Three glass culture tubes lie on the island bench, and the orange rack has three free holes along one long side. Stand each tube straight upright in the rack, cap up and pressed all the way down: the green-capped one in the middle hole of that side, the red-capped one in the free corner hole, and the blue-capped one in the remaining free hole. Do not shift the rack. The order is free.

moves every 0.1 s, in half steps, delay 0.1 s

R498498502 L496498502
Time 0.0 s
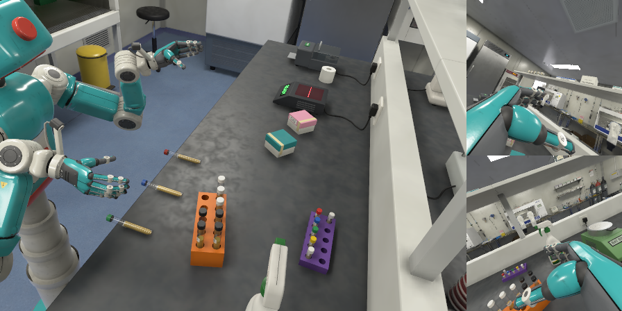C538 R456602363584523550552497414063t510492581i514569582m503570583r492570580l481569568e398636334 L481577441588496453459542419064t510508581i514431582m503430583r492430580l481431568e434635463

R498500502498500500500
R498504504490496501500
R501512510478492503500 L498500500
R501520518464488506500e500504502
R504528524448482509500e502506506
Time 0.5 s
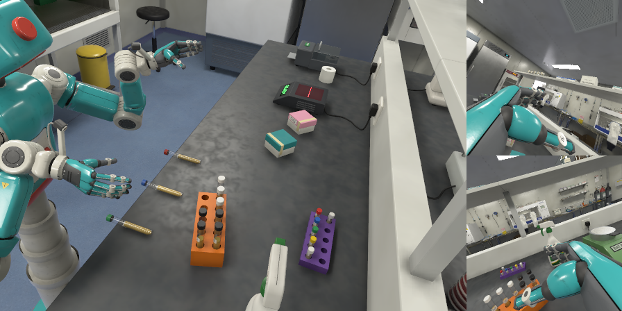C538 R456604364581530550555488417063t510492581i514569582m503570583r492570580l481569568e398636333 L481577441588496453459542419064t510508581i514431582m503430583r492430580l481431568e434635463

R504538530435476510500e498506504
R504548534425472511500e496504500
R502556534414466510500e494506500
R500560534406462508500e494506500
R496564532402456506500e492506501
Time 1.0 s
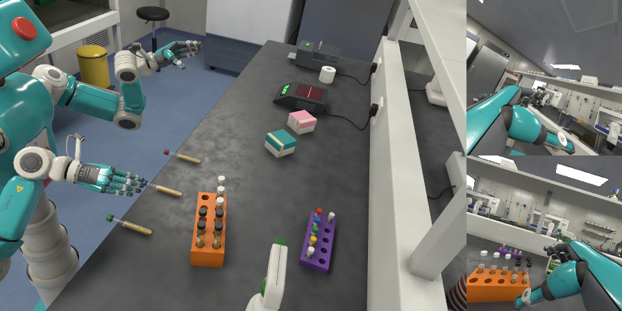C538 R457618372566567535574450456063t510492581i514569582m503570583r492570580l481569568e397637334 L481577441588496453459542419064t510508581i514431582m503430583r492430580l481431568e433635463

R492568531400452504500e490506499
R490568529400450502500e492506499
R488566527402448498500e494504498
R486562525406446496500e492504499
R485558523413446494500e492506501
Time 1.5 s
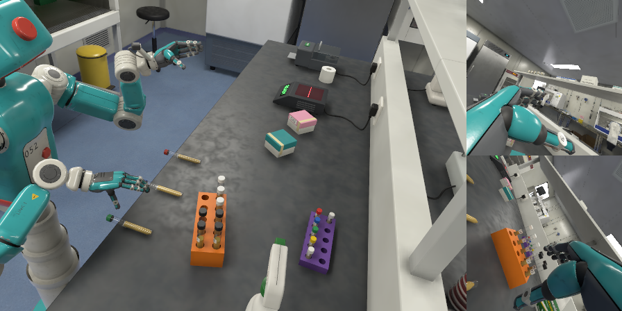C538 R455636379558581492576450541063t510492581i514569582m503570583r492570580l481569568e394639334 L481577441588496453459542419064t510508581i514431582m503430583r492430580l481431568e434635463

R485552519421448491500e492506501
R483546517431452490500e494504498
R485538515443458490500e494502498
R487530513455466491500e496502500
R489522511466474494500e498502500
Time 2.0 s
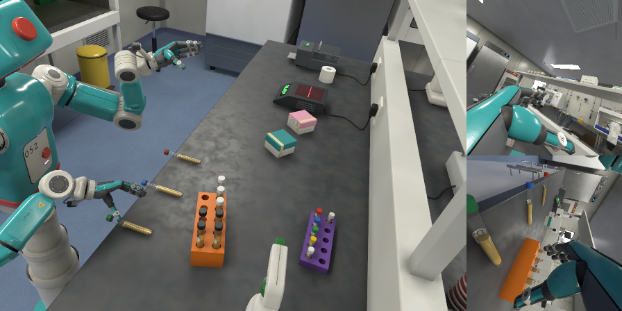C538 R452648383572563473544488589063t510492581i514569582m503570583r492570580l481569568e392640333 L481577441588496453459542419064t510508581i514431582m503430583r492430580l481431568e434635463

R491514509478482495500
R494506504488490497500
hold
hold
hold
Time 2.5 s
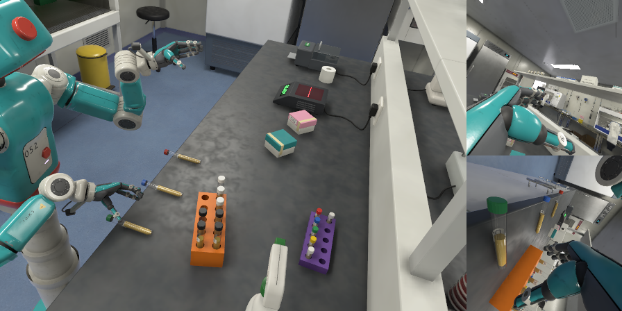C538 R451651384577557473533500594063t510492581i514569582m503570583r492570580l481569568e391640333 L481577441588496453459542419064t510508581i514431582m503430583r492430580l481431568e433635463

hold
hold
R496498502
hold
R496498500
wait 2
R494506502t500510501i500490501m500489500r500489500l500492504
R488516505t500512501i500488501m500488500r500488500l500491504
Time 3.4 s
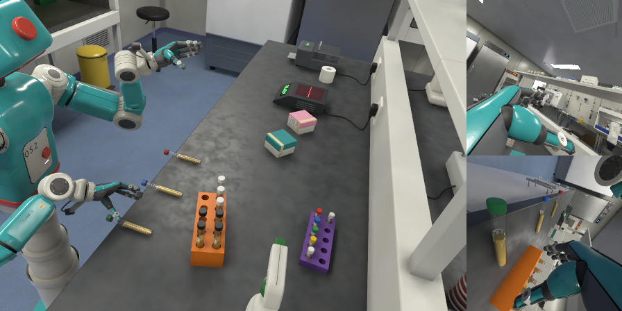C538 R451650384577557473533500594063t510492581i514569582m503570583r492570580l481569568e391640333 L481577441588496453459542419064t510508581i514431582m503430583r492430580l481431568e433635463

R482528507t500512500i500488500m500488500r500489500l500490503
R478536507t500509500i500492500m500495500l500492501
R480532505t500504500i500497500m500495500r500495500
R486522503t500506500i500499500m500498500r500496500
Rt501520496i500492499m500495499
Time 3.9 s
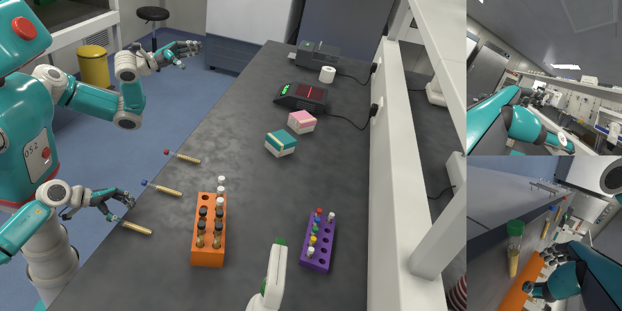C538 R447657385577557473533500594037t510508582i514554583m503556583r492556580l481555572e387643334 L481577441588496453459542419064t510508581i514431582m503430583r492430580l481431568e433635463

R496504502t500507499i500496499m500498499
Rt500495500i500501500m500499500
Ri500504500
hold
hold
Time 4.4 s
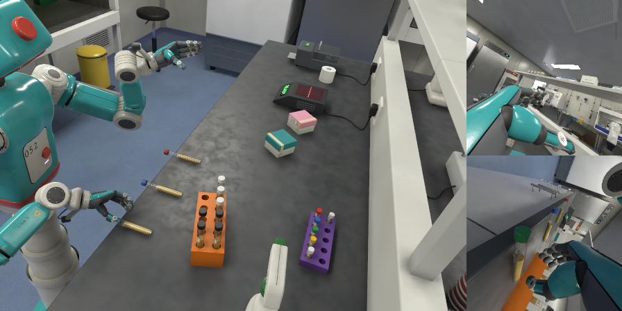C538 R447659385577557473533500594030t510512582i514552583m503552582r492553581l481554572e386644334 L481577441588496453459542419064t510508581i514431582m503430583r492430580l481431568e433635463

hold
R492502503
R484508505
R475516510
R469524512
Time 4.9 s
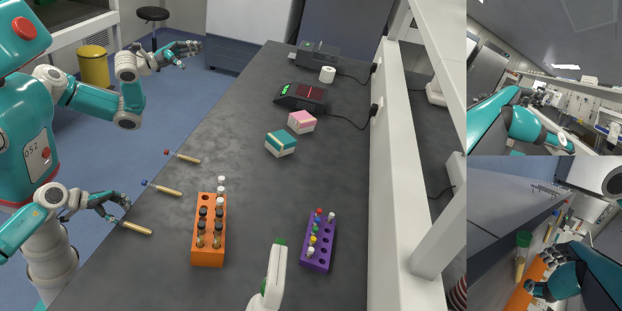C538 R445660386577557473533500594033t510510582i514553583m503552583r492553581l481554572e385645334 L481577441588496453459542419064t510508581i514431582m503430583r492430580l481431568e433635463

R471526512
R479524509t500505500i500495500m500495500r500495500l500494500
R486518505
R490512503t500505500i500495500m500495500r500495500l500494500
R494508502t500504500i500496500m500495500r500494500l500494500
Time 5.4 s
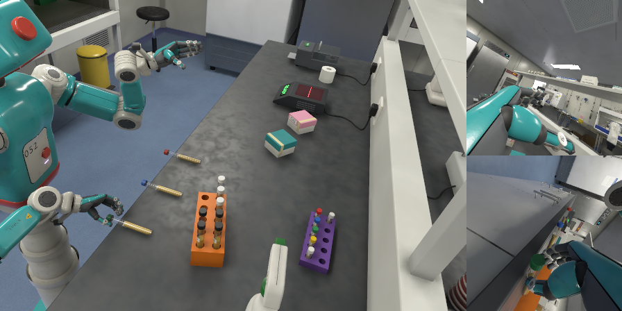C538 R440666388577557473533500594025t510513582i514548583m503548583r492549581l481549572e380648336 L481577441588496453459542419064t510508581i514431582m503430583r492430580l481431568e433635463

Rt500504500i500496500m500495500r500494500l500494500
R498500500t500504500i500496500m500495500r500494500l501495500
Rt500504500i500496500m500495500r500494500l501495500
Rt500504500i500496500m500495500r500494500l500495500
Rt500499500i500496500m500499500r500494500l500495500
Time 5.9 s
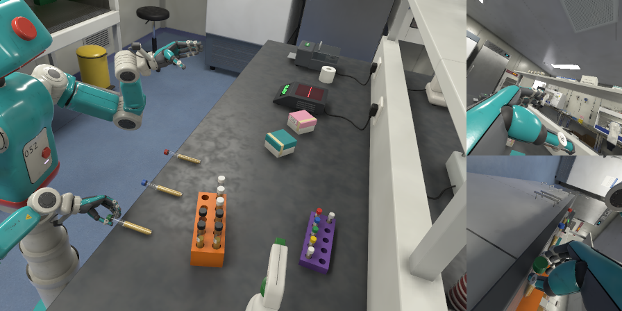C538 R439667388577557473533500594014t510518582i514542583m503542583r492540581l482541572e379648336 L481577441588496453459542419064t510508581i514431582m503430583r492430580l481431568e433635463

Ri500495500m500500499r500494500l500495500
Ri500495500l500495500
Rt500508498i500499499m500497499r500499499l500499500
Rt501514496i500498498m500496499
R498496500t501510498i500499499m500498500
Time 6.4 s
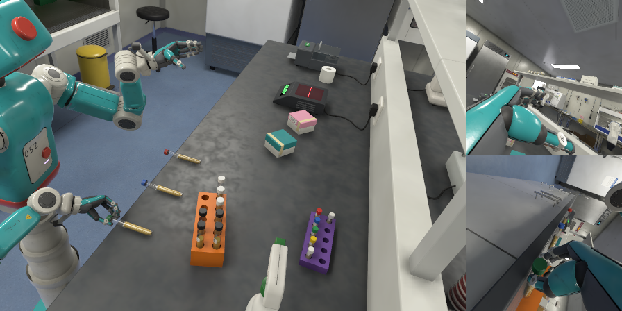C538 R439667388577557473533500594012t510518582i514540583m503541582r492533580l482535572e379648336 L481577441588496453459542419064t510508581i514431582m503430583r492430580l481431568e433635463

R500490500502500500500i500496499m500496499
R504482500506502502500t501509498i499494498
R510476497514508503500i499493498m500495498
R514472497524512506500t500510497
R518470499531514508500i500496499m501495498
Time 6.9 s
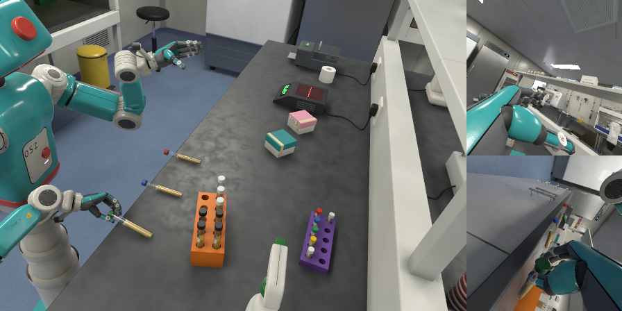C538 R441663388575561474537494593010t511520582i514539582m502541583r492534580l482536572e380647336 L481577441588496453459542419064t510508581i514431582m503430583r492430580l481431568e433635463

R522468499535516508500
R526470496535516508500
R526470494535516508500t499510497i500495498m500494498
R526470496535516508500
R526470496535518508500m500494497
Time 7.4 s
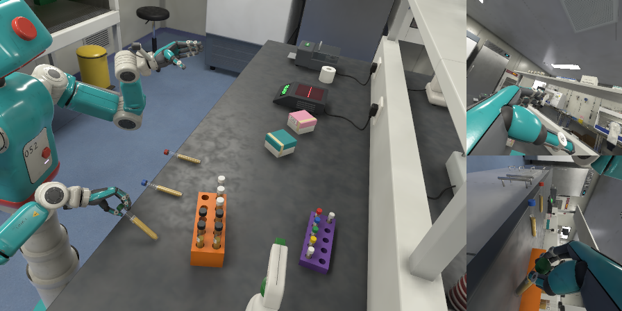C538 R448656387567573485551470581010t511520582i514539582m502541583r492534580l482536572e384647336 L481577441588496453459542419064t510508581i514431582m503430583r492430580l481431568e433635463

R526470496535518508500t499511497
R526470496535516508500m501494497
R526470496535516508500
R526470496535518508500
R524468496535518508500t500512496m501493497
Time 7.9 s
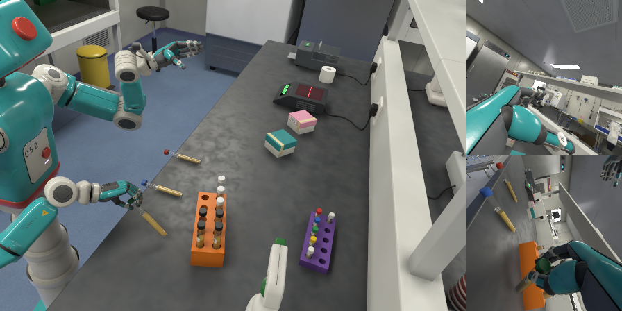C538 R455648386560580500565452559010t511520582i514539582m503541583r492534580l482536572e388648339 L481577441588496453459542419064t510508581i514431582m503430583r492430580l481431568e433635463

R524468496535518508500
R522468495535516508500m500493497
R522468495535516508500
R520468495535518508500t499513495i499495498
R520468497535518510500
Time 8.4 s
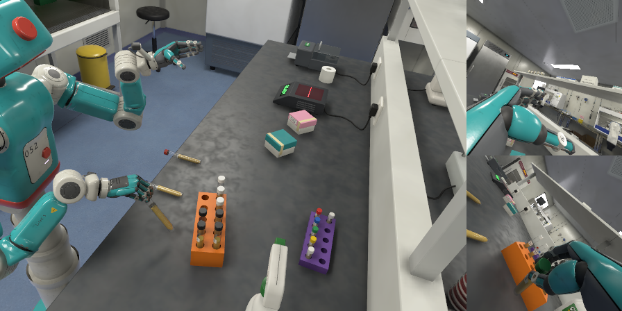C538 R462640386555582517576443530010t511520582i514539582m502541583r492534580l482536572e394650343 L481577441588496453459542419064t510508581i514431582m503430583r492430580l481431568e433635463

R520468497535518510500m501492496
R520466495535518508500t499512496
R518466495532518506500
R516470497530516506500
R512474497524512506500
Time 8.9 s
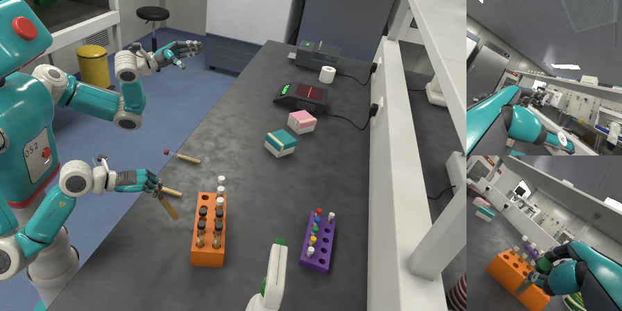C538 R467632385553578533583444499010t510520582i514539582m503540583r492534580l482536572e400650349 L481577441588496453459542419064t510508581i514431582m503430583r492430580l481431568e434635463

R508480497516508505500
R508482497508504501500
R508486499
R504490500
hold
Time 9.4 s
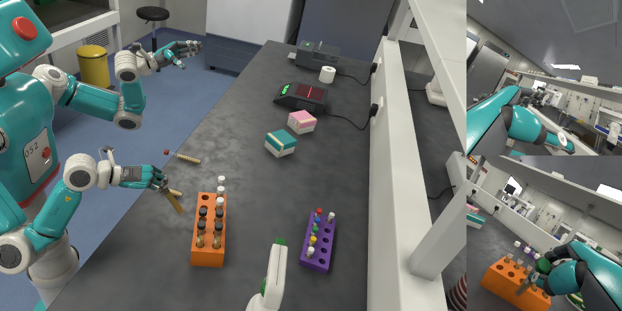C538 R470627384552576539584447489010t510520582i514539582m503540583r492534580l482536572e405649352 L481577441588496453459542419064t510508581i514431582m503430583r492430580l481431568e433635463

hold
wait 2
R506500500
R518500501498502498500
R534500500498502496500
R542502501498502496500
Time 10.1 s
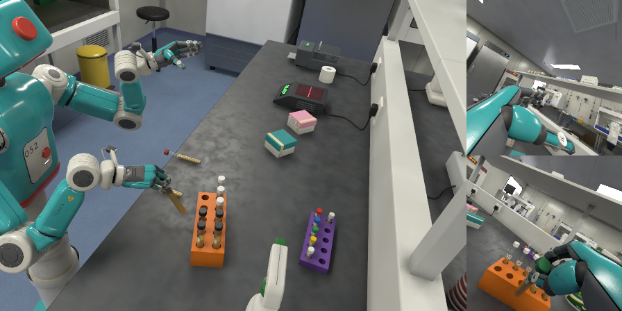C538 R472627384553576538584447489010t510520582i514539582m503540583r492534580l482536572e406648352 L481577441588496453459542419064t510508581i514431582m503430583r492430580l481431568e433635463

R538506502498500496500
R528510500500500496500
R516510499
R506512500
R500510500
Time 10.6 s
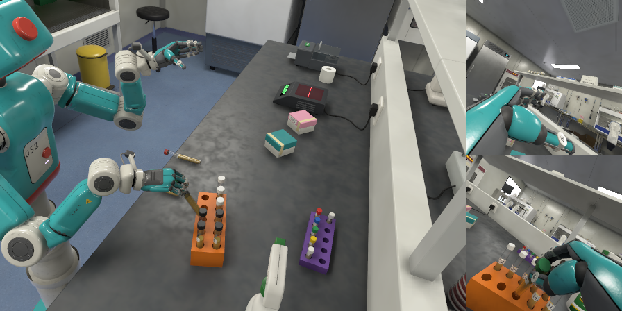C538 R482629384555575537582444489010t510520582i514539582m503540583r492534580l482536572e409647355 L481578441588496453459542419064t510508581i514431582m503430583r492430580l481431568e433635463

R496506500
R496502500500500504500
R500500498501500510500
R512494497501500518500
R524490498502500528500
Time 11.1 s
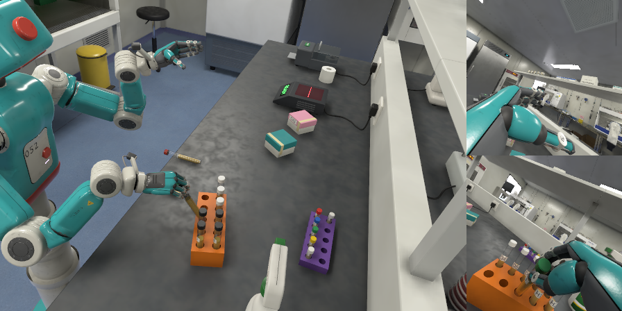C538 R482631384553576537584447489010t510520582i514539582m503540583r492534580l482536572e409647355 L481577441588496453459542419064t510508581i514431582m503430583r492430580l481431568e433635463

R532488498502500534500
R534490498500500534500
R534494498500500534500
R534496498502500536500t498512496i500496499m500491496e539430520
R534498498502500534500e533424518
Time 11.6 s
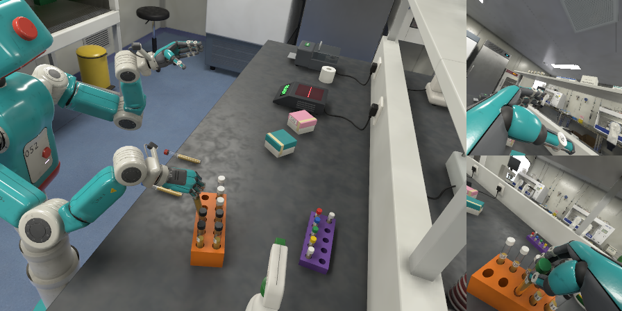C538 R490629384529588538596473489010t511520582i514539582m503540582r492534580l482536572e420634358 L481578441588496453459542419064t510508581i514431582m503430583r492430580l481431568e433635463

R528500496502502528500
R514506497501502516500
R502510498
R496514498
R496518498
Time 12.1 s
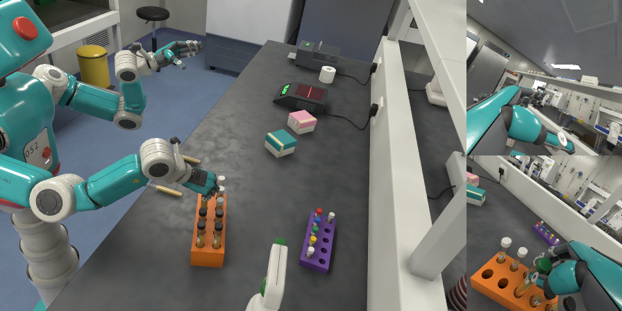C538 R496629383511591540599493488009t510520582i514539582m502540582r492534580l482536572e426621362 L481577442588496453459542419064t510508581i514431582m503430583r492430580l481431568e434635463

hold
hold
hold
R496504500t498506498i500498499m501496498
R496500500t499500500i500499500m500499500
R496498498t500498500i500502500m500502500r500502500l500502500
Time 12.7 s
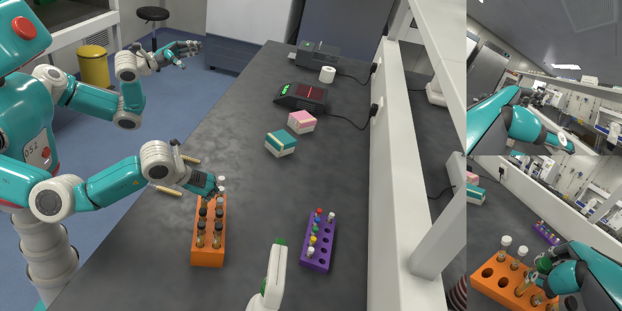C538 R496630383511591540599493488009t511521582i514539582m502540582r492534580l482536572e426622362 L481578442588496453459542419064t510508581i514431582m503430583r492430580l481431568e433635463

R496494498t500496500i500504500m499504500r500505500l500505500
R494484500496500494500t499494500i500508500m500507500r500510500l500511500
R492476503489502489500t499494500i500507500
R492472501485502487500t499497500r500509500l500508500
R490472503485502487500t499500500l500505500
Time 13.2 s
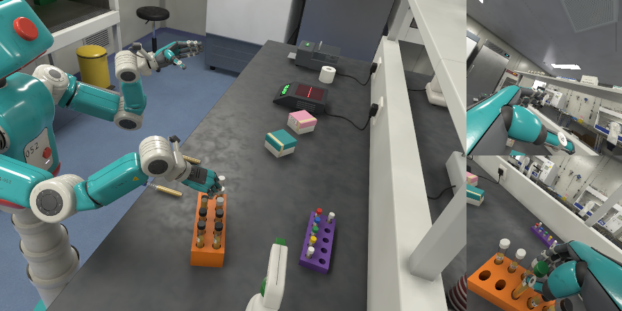C538 R496628383515592536599489488023t511514582i514546582m502547582r492543580l482545572e426621362 L481578442588496453459542419064t510508581i514431582m503430583r492430580l481431568e434635463

R486476507485502485500
R481482509485502487500
R479492511485502489500
R479500511487502489500m501501500
R483510509492502493500i500501500
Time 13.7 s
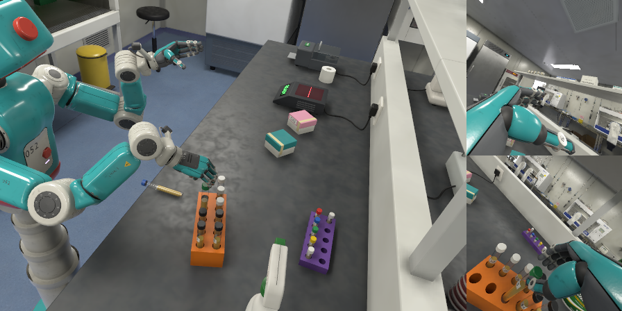C538 R493622385526594523596476488024t510514582i514548582m502548582r492548580l482550572e425623361 L481577442588496453459542419064t510508581i514431582m503430583r492430580l481431568e434635463

R488516505
R494524500
R496528498
R498538498m500499501
R502544500r500498501
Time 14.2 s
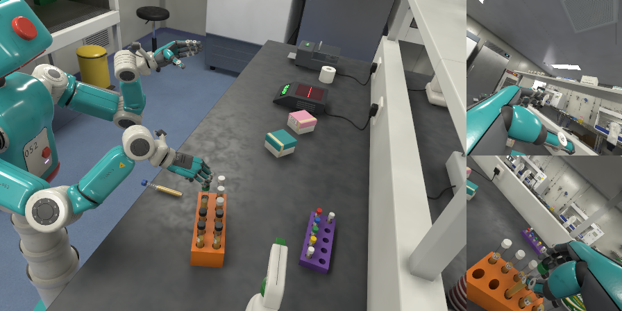C538 R491626386530593519595471489026t510514582i514549582m503550582r492550579l482550572e423627360 L481577442588496453459542419064t510508581i514431582m503430583r492430580l481431568e433635463

R502546500m499497501
R500542500m499496501
R498536498m499496501r499497501
R496532498m499495501r499496501
R498528498
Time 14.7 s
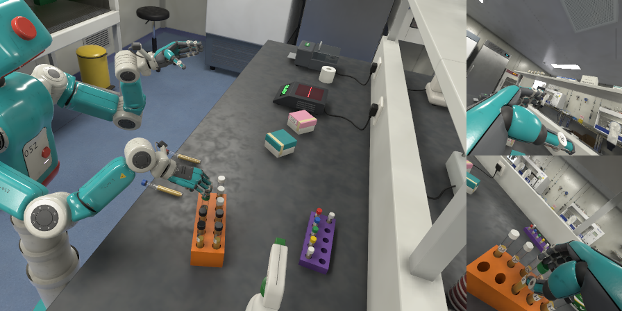C538 R492634386531593518595471489026t510514582i514549582m503550582r492550580l482550572e422632360 L481578442588496453459542419064t510508581i514431582m503430583r492430580l481431568e434635463

R498524500m499496501r500497501
Rm500496501
hold
hold
R500498500
